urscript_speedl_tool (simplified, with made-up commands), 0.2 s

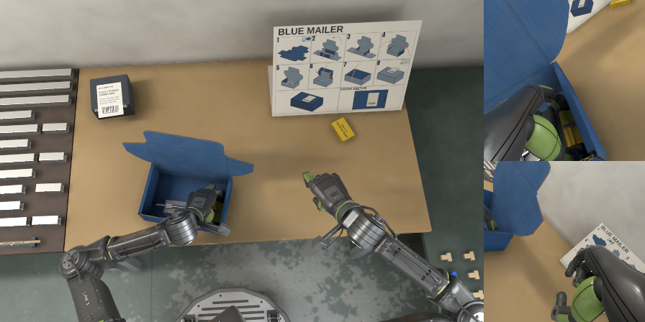R 180 1106 327, -14 95 27, -45 -31 84, 15, tips 17 26 107, 17 68 108, 6 43 74, -10 40 66, -21 39 60. L -83 1268 320, 18 98 -2, -17 1 -98, 71, tips 15 -4 124, 24 -89 126, 6 -92 125, -10 -40 66, -21 -40 59. Base. Camera 1290, 0 94 35, 100 0 0

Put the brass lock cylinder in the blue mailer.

right: speedl(in_tool([0.000, 0.000, 0.000, 0.00, 0.00, 0.00]), a=5)
right: rq_move(216)
right: set_thumb([0.000, 0.000, 0.000])
right: set_index([0.000, 0.000, 0.000])
right: set_middle([0.000, 0.000, 0.000])
right: set_ring([0.000, 0.000, 0.000])
right: set_little([0.000, 0.000, 0.000])
left: speedl(in_tool([0.000, 0.000, 0.000, 0.00, 0.00, 0.00]), a=5)
left: rq_move(71)
left: set_thumb([0.000, 0.000, 0.000])
left: set_index([0.000, 0.000, 0.000])
left: set_middle([0.001, 0.010, 0.003])
left: set_ring([0.000, 0.000, 0.000])
left: set_little([0.000, 0.000, 0.000])
set_base([0.000, 0.000, 0.00])
